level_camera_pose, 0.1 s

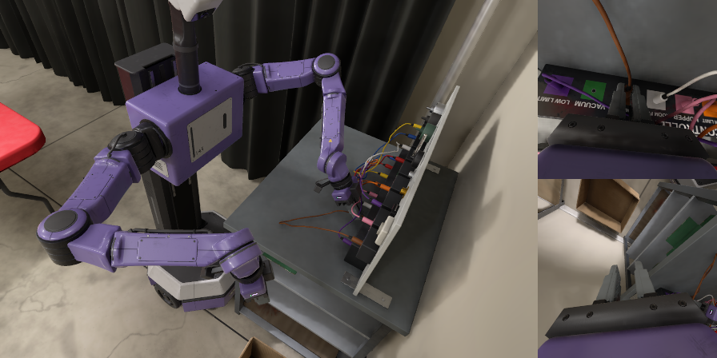R 45 743 344, 29 96 6, -19 0 98, 27. L 365 828 663, 55 76 -34, 53 -1 85, 13. Base. Camera 1674, 6 72 69, 100 -8 0
R511686336529596506481500598027 L591707416555576466553499585013 B500500500

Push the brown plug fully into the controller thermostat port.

L592707415555576466553500585006
